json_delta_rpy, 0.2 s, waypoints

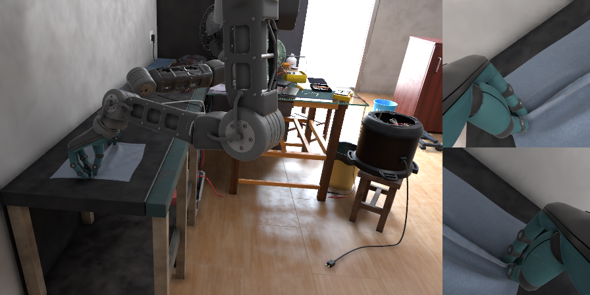R 405 -103 639, 0 0 -100, 100 0 0, 0, tips 15 35 123, 24 46 124, 5 46 123, -13 47 122. L 398 94 641, 1 -1 -100, -100 0 -1, 0, tips 15 -33 126, 21 -48 125, 4 -47 126, -13 -47 122. Base. Camera 57 886 1097, -1 -91 -42, -100 -2 6

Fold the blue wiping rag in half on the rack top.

{"right": {"position": {"x": -0.5, "y": -1.1, "z": -1.7}, "rotation": {"roll": -0.1, "pitch": -0.1, "yaw": 0.0}, "thumb": {"thumb_x": 6.1, "thumb_y": 38.6, "thumb_z": -21.5}, "index": {"index_x": -5.8, "index_y": -21.0, "index_z": -12.2}, "middle": {"middle_x": 0.7, "middle_y": -10.7, "middle_z": -5.7}, "ring": {"ring_x": 0.0, "ring_y": -0.1, "ring_z": 0.0}}, "left": {"position": {"x": -0.2, "y": 1.3, "z": -4.4}, "rotation": {"roll": 0.2, "pitch": -0.2, "yaw": 0.0}, "thumb": {"thumb_x": 0.0, "thumb_y": -11.0, "thumb_z": -1.0}, "index": {"index_x": 0.0, "index_y": -1.0, "index_z": 0.0}, "middle": {"middle_x": 0.1, "middle_y": 0.9, "middle_z": -0.4}, "ring": {"ring_x": 0.0, "ring_y": 0.1, "ring_z": 0.0}}}
